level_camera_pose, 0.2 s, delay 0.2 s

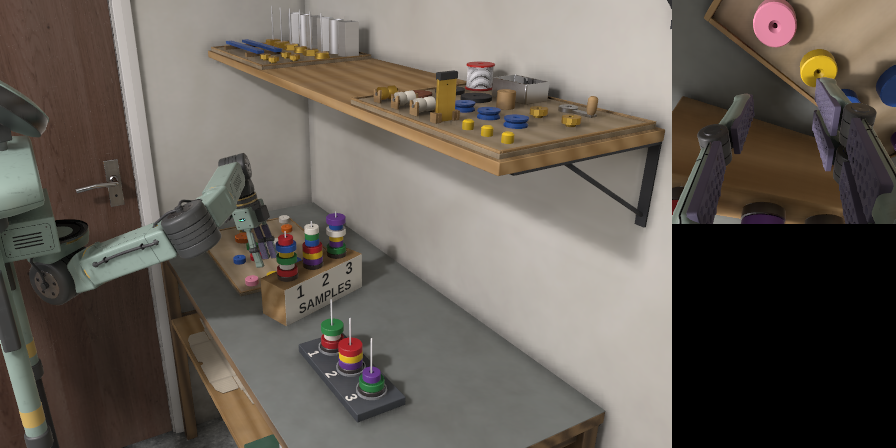R -204 731 1502, 25 96 -11, 35 1 94, 46. Base. Camera 822, -1 39 92, 100 2 0
R449683625525596489535501594046 B500500500

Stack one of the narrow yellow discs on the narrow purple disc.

R453686633526596490535500594046
